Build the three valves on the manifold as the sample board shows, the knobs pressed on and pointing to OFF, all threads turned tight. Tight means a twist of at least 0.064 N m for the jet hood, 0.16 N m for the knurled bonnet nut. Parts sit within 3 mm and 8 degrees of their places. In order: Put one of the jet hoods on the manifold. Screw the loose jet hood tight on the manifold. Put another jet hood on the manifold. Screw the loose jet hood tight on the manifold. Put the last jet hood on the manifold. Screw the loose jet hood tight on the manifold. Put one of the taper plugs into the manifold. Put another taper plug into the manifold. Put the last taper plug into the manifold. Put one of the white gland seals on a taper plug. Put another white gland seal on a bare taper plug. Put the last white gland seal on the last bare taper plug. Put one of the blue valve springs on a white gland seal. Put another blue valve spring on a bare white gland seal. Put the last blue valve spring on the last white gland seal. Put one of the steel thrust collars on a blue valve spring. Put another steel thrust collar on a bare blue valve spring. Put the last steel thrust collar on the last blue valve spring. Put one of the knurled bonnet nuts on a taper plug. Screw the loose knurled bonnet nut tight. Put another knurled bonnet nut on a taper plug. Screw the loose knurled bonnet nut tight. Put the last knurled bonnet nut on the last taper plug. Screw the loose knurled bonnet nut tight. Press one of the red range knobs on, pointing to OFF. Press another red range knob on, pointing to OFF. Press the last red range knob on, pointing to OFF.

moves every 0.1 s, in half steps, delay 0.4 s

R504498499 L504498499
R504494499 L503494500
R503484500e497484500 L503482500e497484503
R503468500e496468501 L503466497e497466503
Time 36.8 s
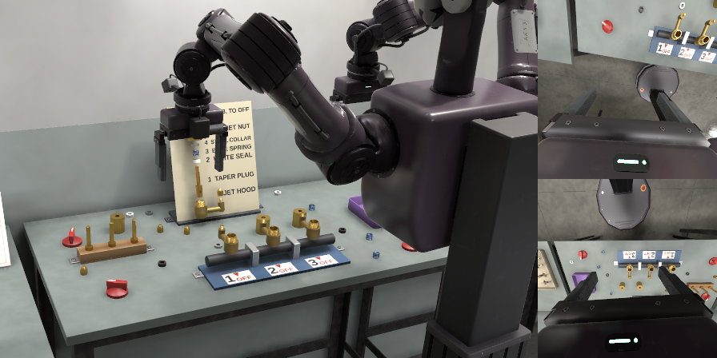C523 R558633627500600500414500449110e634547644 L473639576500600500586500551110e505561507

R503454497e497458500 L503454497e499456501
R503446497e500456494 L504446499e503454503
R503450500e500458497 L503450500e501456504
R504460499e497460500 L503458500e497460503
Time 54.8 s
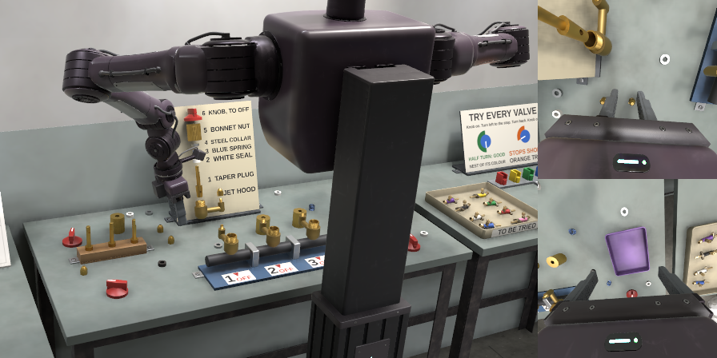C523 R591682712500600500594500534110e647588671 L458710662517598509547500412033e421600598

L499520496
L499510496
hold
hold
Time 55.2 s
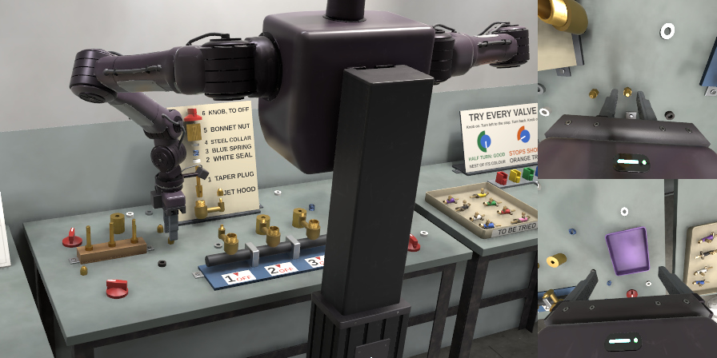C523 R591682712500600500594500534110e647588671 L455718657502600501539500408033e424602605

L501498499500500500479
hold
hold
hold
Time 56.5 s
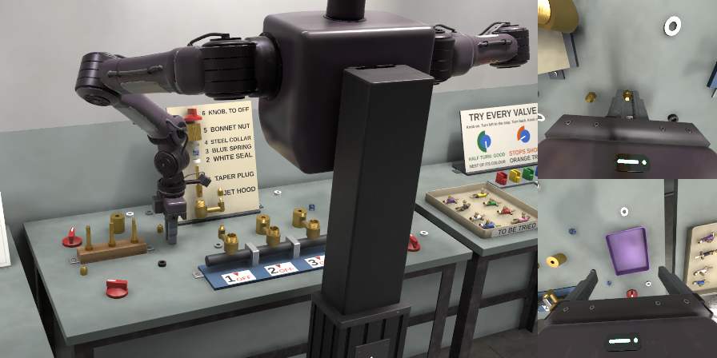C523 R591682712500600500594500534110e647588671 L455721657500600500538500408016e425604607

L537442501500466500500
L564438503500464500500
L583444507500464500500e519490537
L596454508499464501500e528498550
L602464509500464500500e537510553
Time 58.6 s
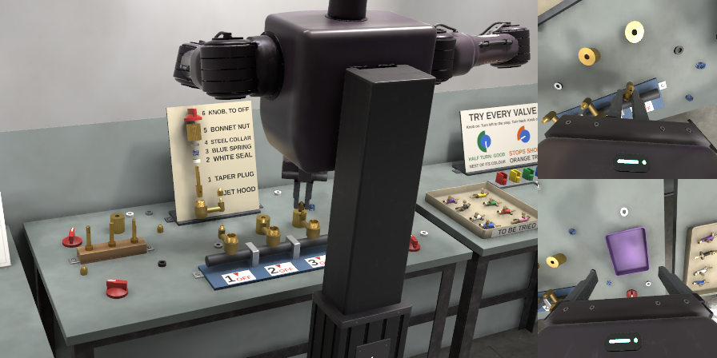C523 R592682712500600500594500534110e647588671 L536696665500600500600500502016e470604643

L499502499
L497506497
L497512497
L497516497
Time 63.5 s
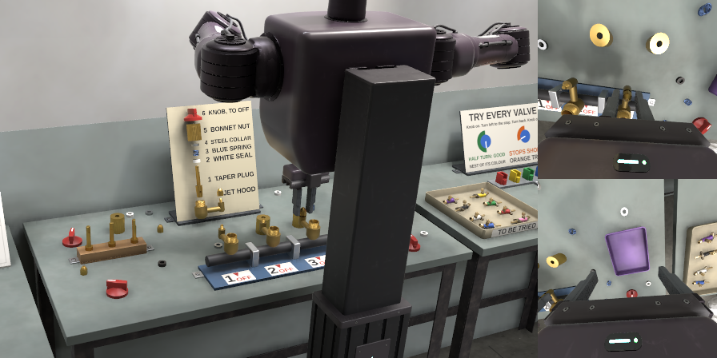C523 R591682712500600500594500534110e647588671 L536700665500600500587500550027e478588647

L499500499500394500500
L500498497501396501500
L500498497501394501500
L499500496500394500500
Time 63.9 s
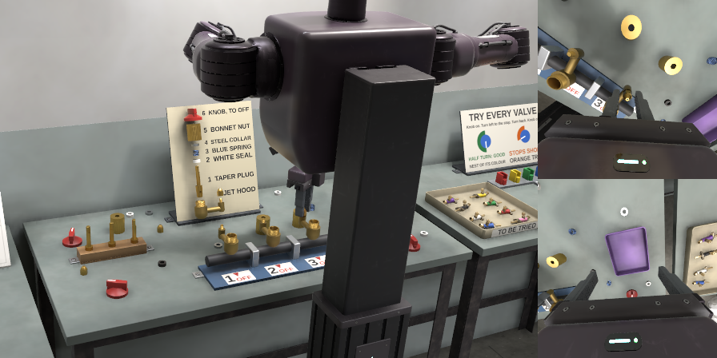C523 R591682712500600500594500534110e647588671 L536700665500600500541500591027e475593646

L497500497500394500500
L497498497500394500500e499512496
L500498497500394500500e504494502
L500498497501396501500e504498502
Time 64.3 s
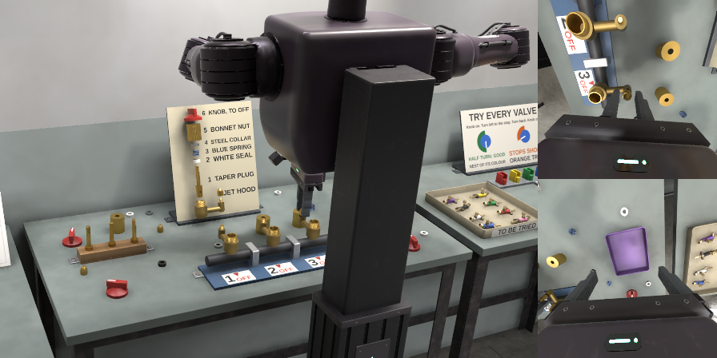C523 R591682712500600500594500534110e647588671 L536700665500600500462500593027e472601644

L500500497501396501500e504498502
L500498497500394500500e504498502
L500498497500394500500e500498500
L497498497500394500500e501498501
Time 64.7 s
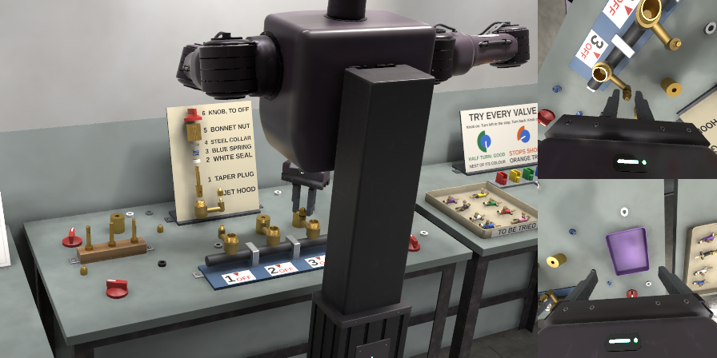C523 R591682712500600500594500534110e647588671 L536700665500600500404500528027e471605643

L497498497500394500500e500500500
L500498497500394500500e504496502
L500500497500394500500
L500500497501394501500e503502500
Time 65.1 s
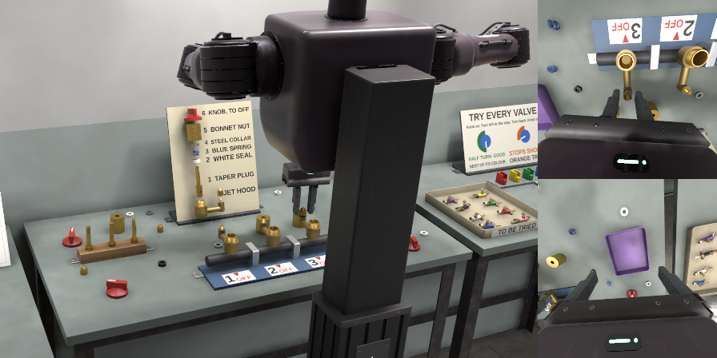C523 R591682712500600500594500534110e647588671 L536700665500600500409500459027e471604643

L497498497500394500500e501498501
L499496499500394500500e501496501
L499500496500394500500e504498502
L500500497500394500500e504500502
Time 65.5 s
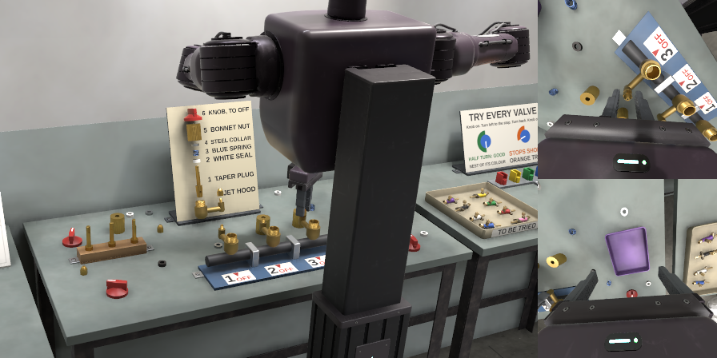C523 R591682712500600500594500534110e647588671 L536700665500600500467500406027e471605643

L500498497500394500500e506494503
L500498497500400500500
L500498497500438500500
hold
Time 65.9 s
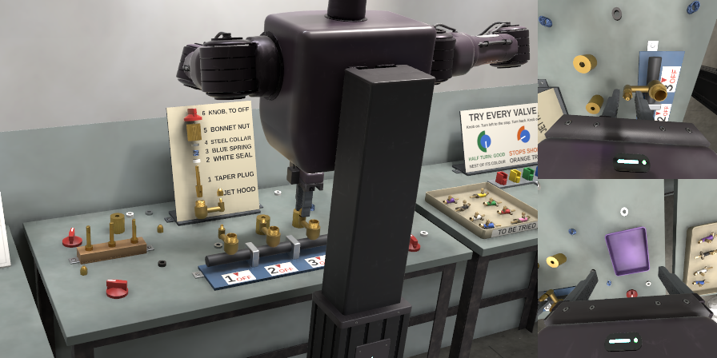C523 R591682712500600500594500534110e647588671 L536700665500600500545500411027e471604643

hold
L499498499500500500483
hold
hold
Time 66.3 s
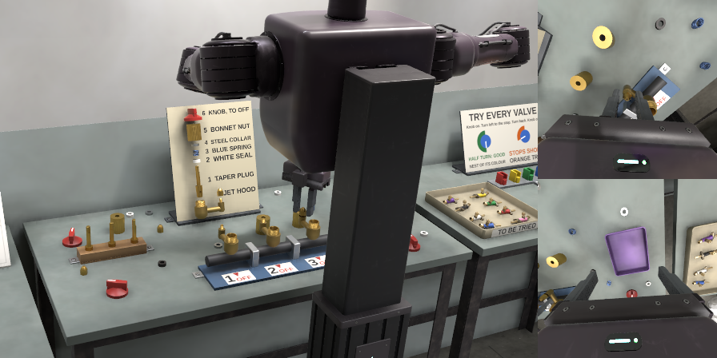C523 R591682712500600500594500534110e647588671 L536700665500600500586500450027e471606642

hold
hold
hold
L497498497501508499500
L499498499501544499494e507480507
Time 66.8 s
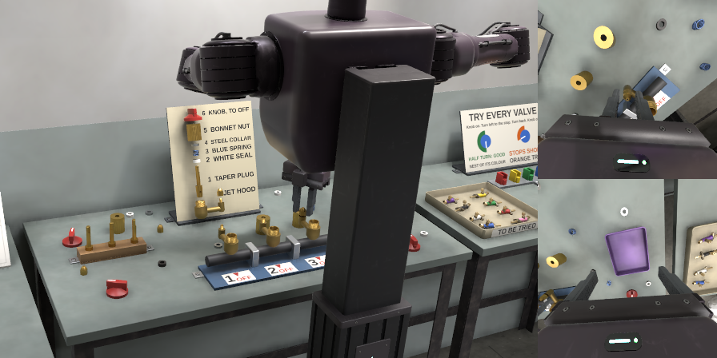C523 R591682712500600500594500534110e647588671 L536700665500600499586500450020e471606642

L499498499501584501500
L499498499501604501500
L497498497500606500500
L497498497500606500500e515460510
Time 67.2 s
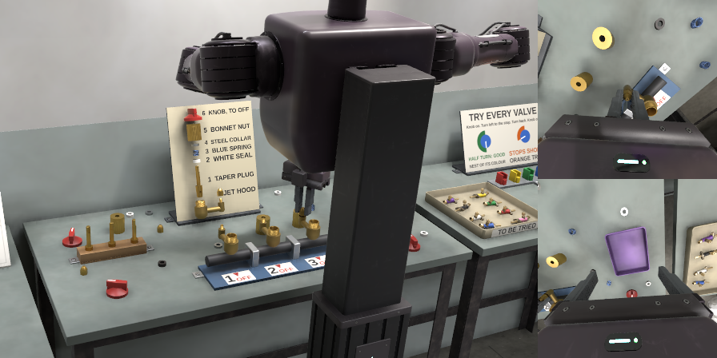C523 R591682712500600500594500534110e647588671 L536700665500600500583499444016e471606642

L497498497501606501500
L497498497501606501500e514474506
L499498499500606500500e504490502
L499498499500606500500e503500500
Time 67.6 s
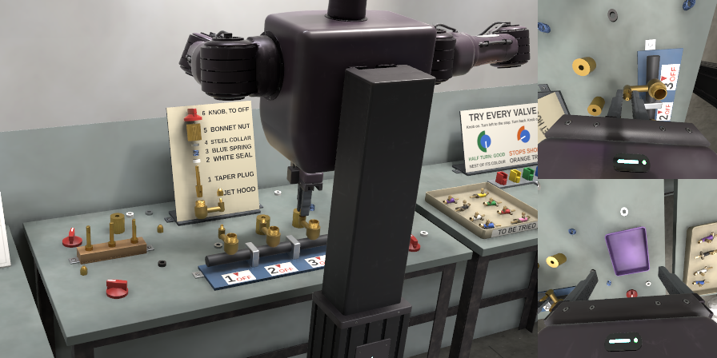C523 R591682712500600500594500534110e647588671 L536700665500600500511500401016e474596645

L499498499500606500500e503500500
L499498499500604500500e503500500
L499498499501606499500e500502500
L499498499501606499500e500500500
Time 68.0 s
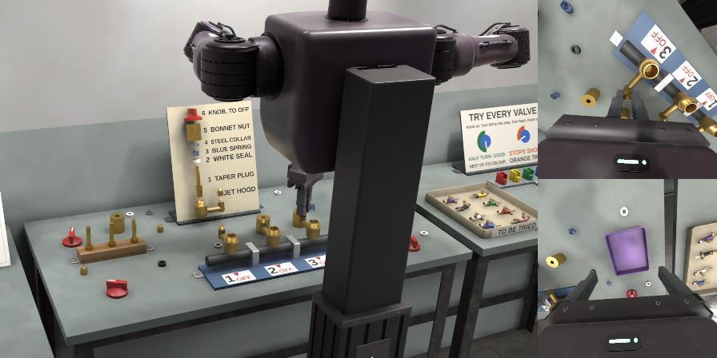C523 R591682712500600500594500534110e647588671 L536700665500600500444500417016e475593646

L499498499501606499500e504498502
L499498499500606500500e503502500
L499498499500606500500e503502500
L499498499501606499500e500500500
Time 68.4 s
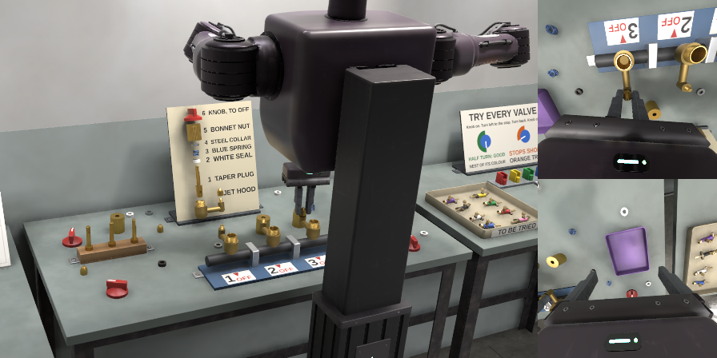C523 R591682712500600500594500534110e647588671 L536700665500600500400500493016e475593646

L499498499501606499500e500502500
L499498499500606500500e500500500
L499498499500606500500e500500500
L499498499500606500500e503500500
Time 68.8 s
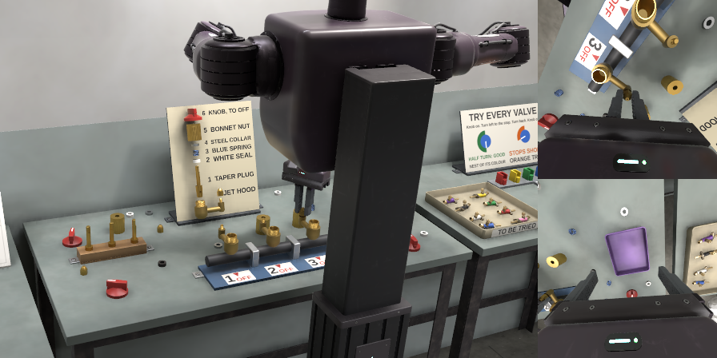C523 R591682712500600500594500534110e647588671 L536700665500600500419500559016e476593646

L499498499500606500500e503500500
L499498499500606500500e504494502
L499498499500606500500
L499498499500606500500
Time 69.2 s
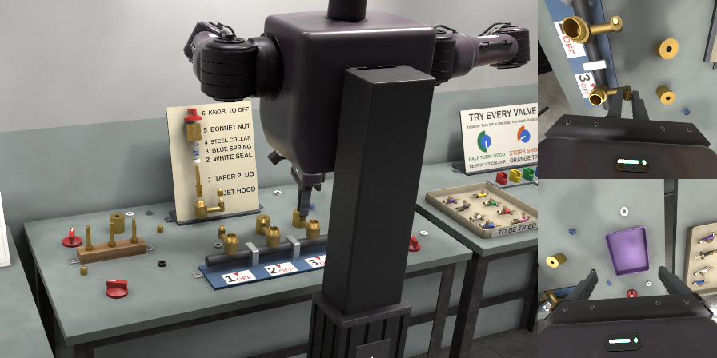C523 R591682712500600500594500534110e647588671 L536700665500600500487500599016e475593646

L499498499500598500511
L499498499500562500500
hold
hold
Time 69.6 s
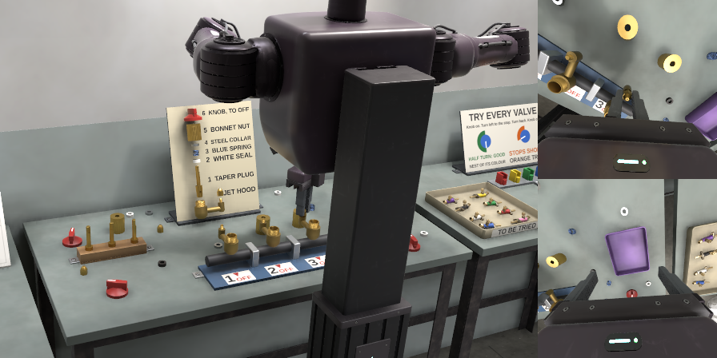C523 R591682712500600500594500534110e647589671 L536700665500600500562500578016e476591646

L499498496500500500500
hold
L500498494
hold
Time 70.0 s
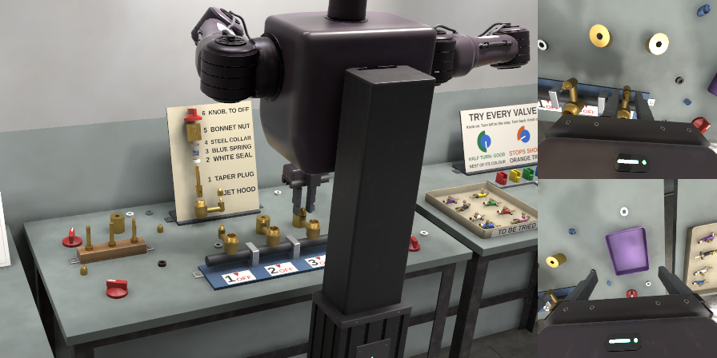C523 R591682712500600500594500534110e647589671 L536700666500600500587500550027e479586647

hold
L499500499500456500500
L499500499500410500500
L497500497500394500500
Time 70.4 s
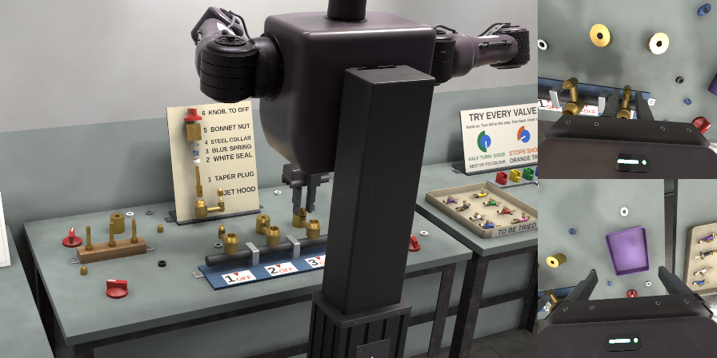C523 R591682712500600500594500534110e647589671 L536700665500600500587500550027e479586647

L499498496500394500500
L500498497501396501500
L500500497501396501500
L500500497500394500500
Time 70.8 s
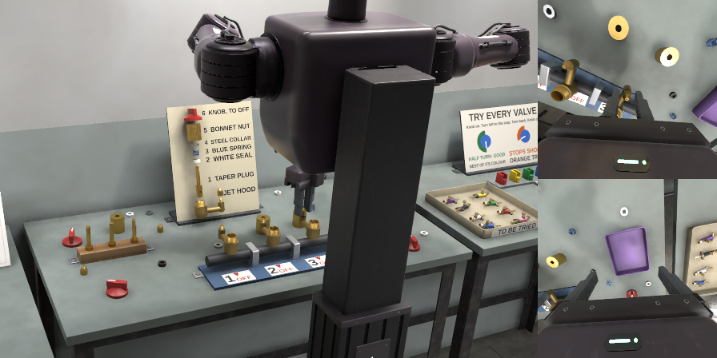C523 R591682712500600500594500534110e647589671 L536700665500600500558500582027e477589647

L499498499501394499500
L497498497501394499500
L499500496500394500500e500518494
L499500499500394500500
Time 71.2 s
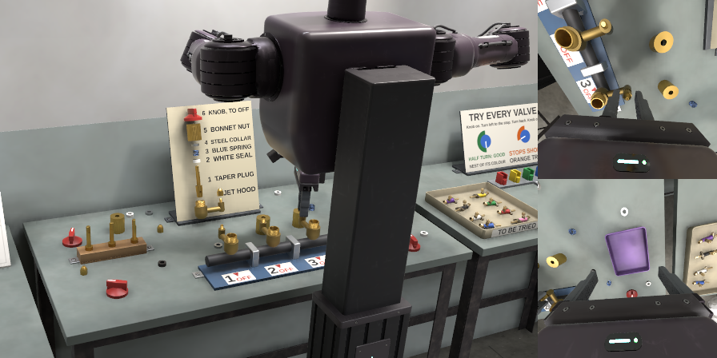C523 R591682712500600500594500534110e647589671 L536700665500600500472500596027e473600645

L501498499500396500500e506504500
L499500496500394500500e506498503
L500498497501394501500e506496503
L499500496500394500500e504498502
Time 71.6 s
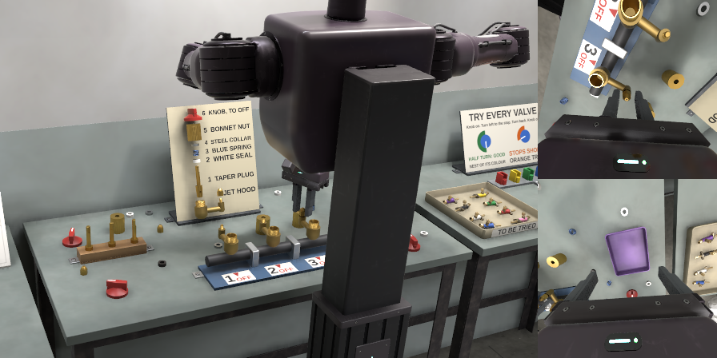C523 R591681712500600500594500534110e647588671 L536700665500600500416500555027e471604643

L499498496500396500500e503500500
L499498499500394500500e504498502
L499500499500394500500e503506500
L500500497500394500500e503502500
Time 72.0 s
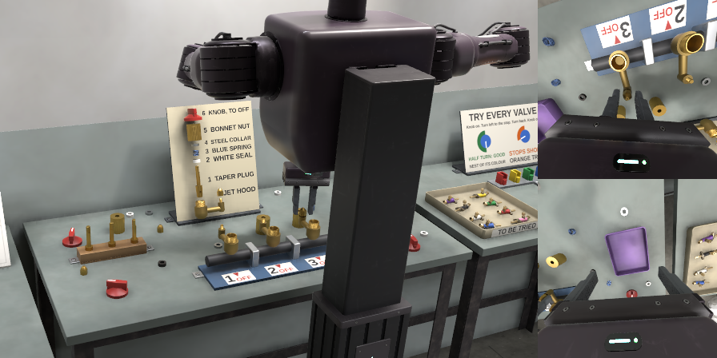C523 R591682712500600500594500534110e647588671 L536700665500600500403500477027e471605643

L499498496500394500500e503502500
L499498496500394500500e504498502
L499500496500394500500e504498502
L499498499500394500500e503502500
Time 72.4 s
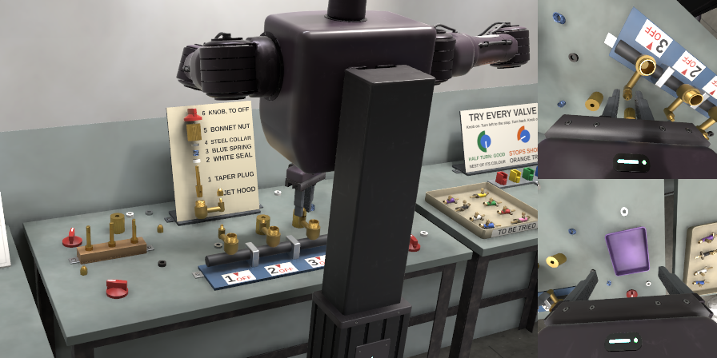C523 R591682712500600500594500534110e647588671 L536700665500600500449500414027e471605643

L499498499500394500500e504498502
L499500499500394500500e503504500
L500500497500402500500e503502500
L499498496500438500500e506494503
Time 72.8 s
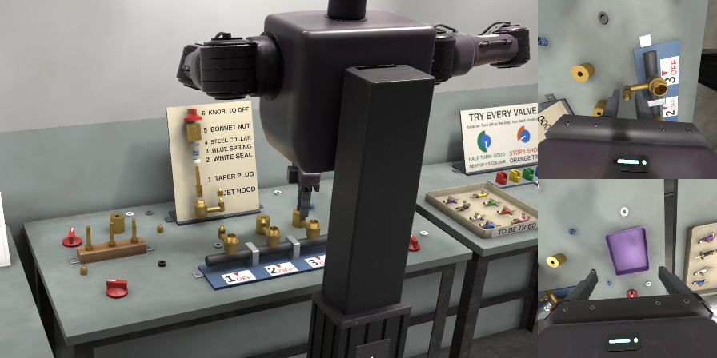C523 R591682712500600500594500534110e647588671 L536700665500600500526500404027e471604643

hold
hold
L499500499501500499483
hold
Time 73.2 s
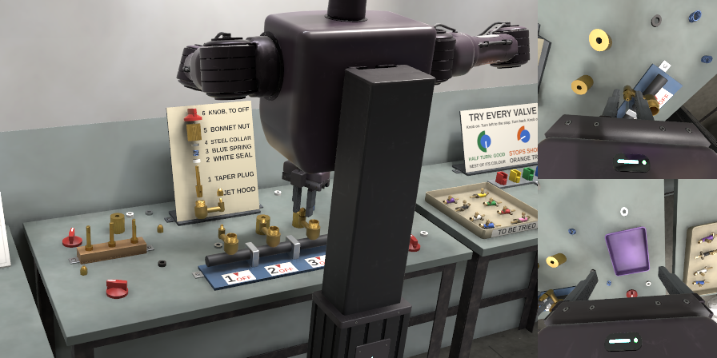C523 R591682712500600500594500534110e647588671 L536700665500600500586500449027e472604643

L500498497
hold
hold
hold
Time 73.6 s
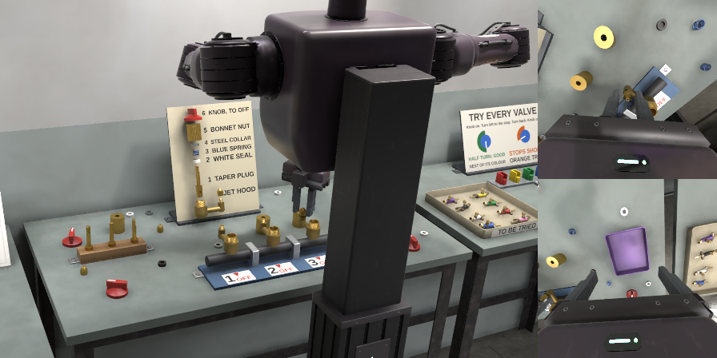C523 R591682712500600500594500534110e647588671 L536700665500600500587500450027e471604643

L499498499500508500500
L499498499500544500494
L499498499501584501500
L499498499501602501500e517464512
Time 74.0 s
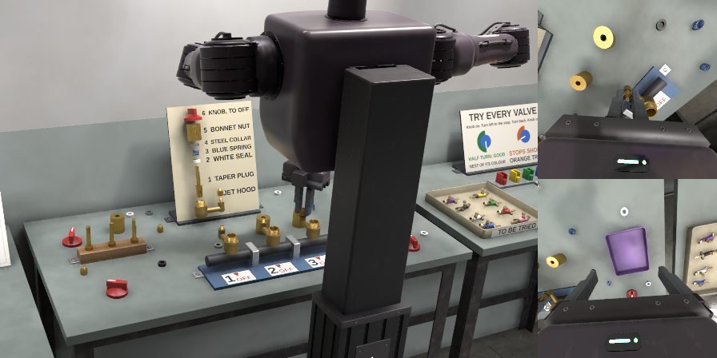C523 R591682712500600500594500534110e647588671 L536700665500600500587500450016e471604643

L499498499500606500500
L499498499500606500500
L499498499501606501500
L499498499501606501500e508482503
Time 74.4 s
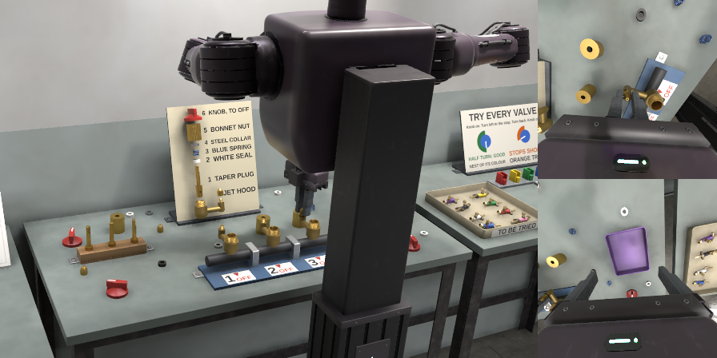C523 R591682712500600500594500534110e647588671 L536700665500600500558500418016e472602644

L499498499500606500500e503500500
L499498499500606500500e499506499
L499498499501606499500e504498502
L499498499501604499500e501496501
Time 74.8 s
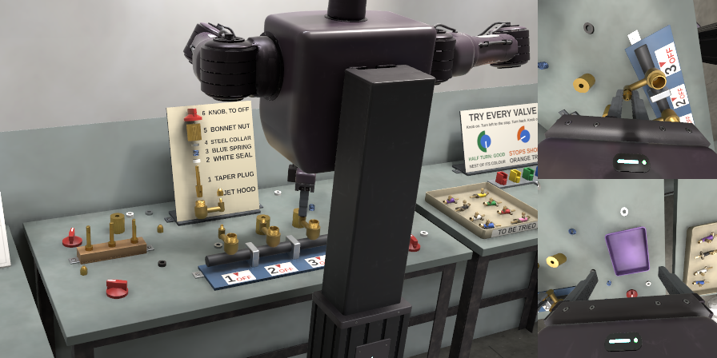C523 R591682712500600500594500534110e647588671 L536700665500600500481500402016e475594646

L499498499500606500500e500502500
L499498499500606500500e503500500
L499498499500606500500e503498500
L499498499501606499500e500502500
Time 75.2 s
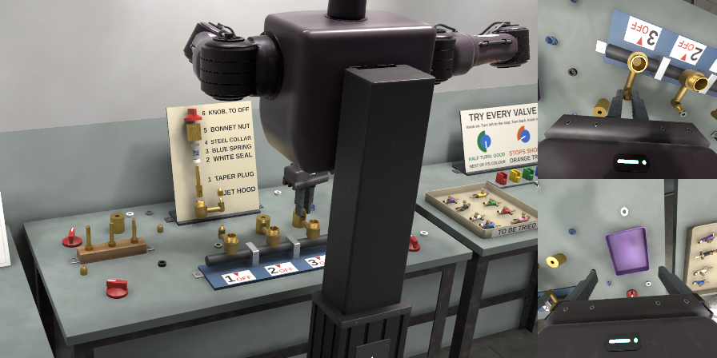C523 R591682712500600500594500534110e647588671 L536700665500600500416500446016e475593646

L499498499501606499500e500500500
L499498499500606500500e503502500
L499498499500606500500e507498502
L499498499500606500500e503500500
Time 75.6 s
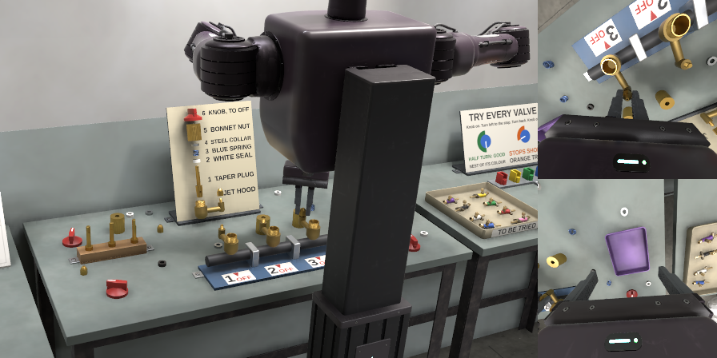C523 R591682712500600500594500534110e647588671 L536700665500600500403500523015e476593646

L499498499501606499500e500504500
L499498499501606499500e500498500
L499498499500606500500e504496502
L499498499500606500500e503506500
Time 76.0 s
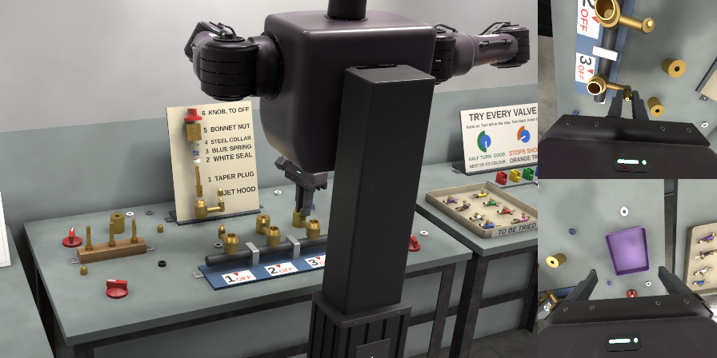C523 R591682712500600500594500534110e647588671 L536701665500600500449500586015e476593646

L499498499500606500500
L499498499500606500500
L499498499501600501512e521468505
L499498499501562501500
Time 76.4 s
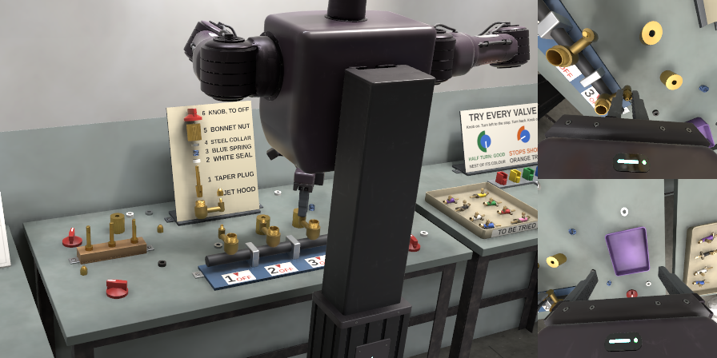C523 R591682712500600500594500534110e647588671 L536701665500600500527500596015e476593646

hold
L499498496
hold
hold
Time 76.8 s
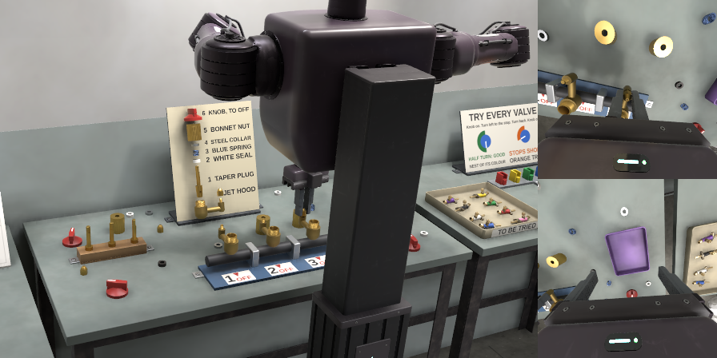C523 R591682712500600500594500534110e647588671 L536701665500600500585500553015e478589647

hold
L500498497500456500500
L500498497501412499500
L497498497501396499500
L497500497500394500500
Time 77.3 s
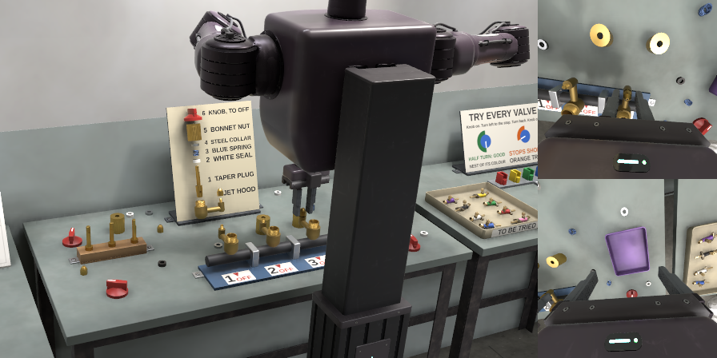C523 R591682712500600500594500534110e647588671 L536700665500600500587500550027e479588647

L497500497500394500500
L500498497500394500500
L500498497500394500500
L500500497500394500500
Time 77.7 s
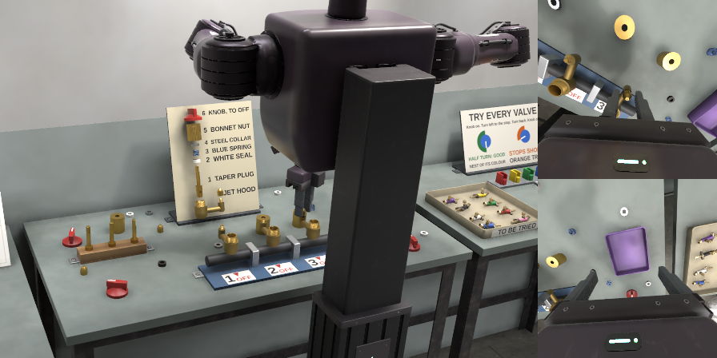C523 R591682712500600500594500534110e647588671 L536700665500600500550500587027e475593646

L497500497500394500500e495522494
L497498497500394500500e499510499
L500498497500394500500e504498502
L500498497501394501500
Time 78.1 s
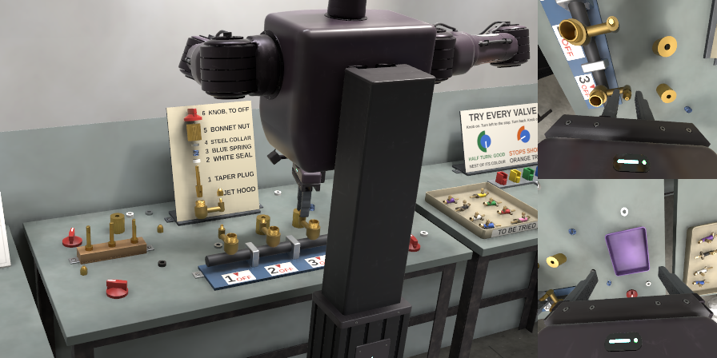C523 R591682712500600500594500534110e647588671 L536700665500600500472500596027e472601644

L500498497501394501500e503502500
L499500496500394500500e501498501
L499498499500396500500e501496501
L499498499500394500500e504498502
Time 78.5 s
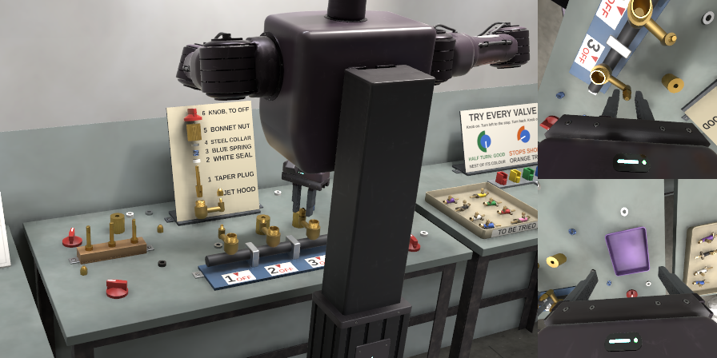C523 R591682712500600500594500534110e647588671 L536700665500600499411500546027e471604643

L499500499500394500500e503502500
L499500496500394500500e504498502
L499498496500394500500
L500498497500394500500e503502500
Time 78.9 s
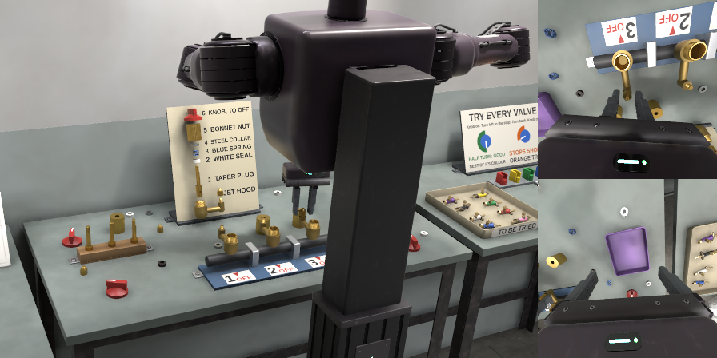C523 R591682712500600500594500534110e647588671 L536700665500600500405500468027e471605643

L497500497500396500500e504498502
L499498499501396501500e504498502
L500498497500394500500e504500502
L500498497500394500500e504500502
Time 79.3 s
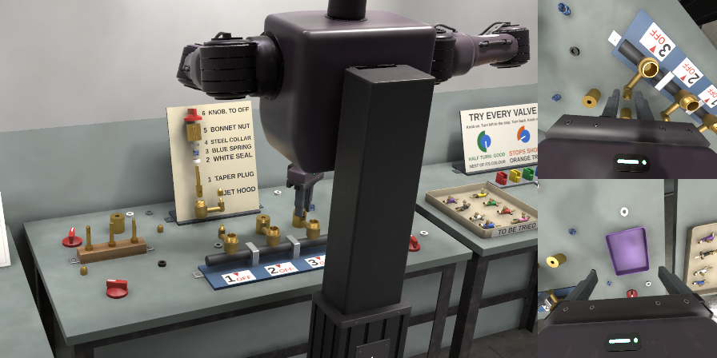C523 R591682712500600500594500534110e647588671 L536700665500600500467500405027e471605643

L499498496500394500500e504498502
L499500496500400500500e503502500
L499500499500438500500
hold
